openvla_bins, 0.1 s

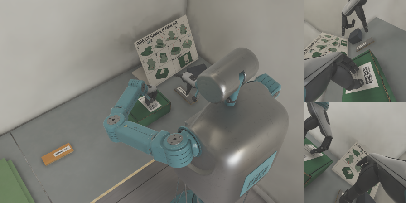R 159 -94 1685, -32 27 91, -53 -84 7, 71, tips 15 -12 123, 15 106 124, 6 43 74. L -9 -3 1667, -1 65 76, -53 64 -56, 30, tips 15 -24 124, 21 -69 125, 4 -69 126. Base. Camera 2181, 1 -66 -75

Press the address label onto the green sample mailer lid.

128 128 128 128 128 128 189 128 128 128 128 128 128 128 128 128 130 132 128 128 128 128 79 128 128 128 128 128 128 128 128 128 128 128 128
